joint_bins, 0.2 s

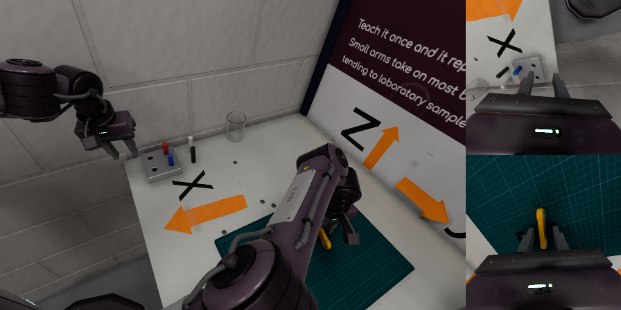R joints -33 139 3 67 -65 42 68, 503 -591 808, 5 -16 -99, -47 87 -17, 38. L joints 160 1 -129 91 -42 58 -144, 470 -39 934, 17 -8 -98, -45 88 -15, 38. Torso joints 435. Camera 149 -392 1378, 68 14 -72, 29 -95 9

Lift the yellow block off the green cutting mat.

128 127 128 129 129 126 129 88 128 128 128 128 128 128 128 89 128
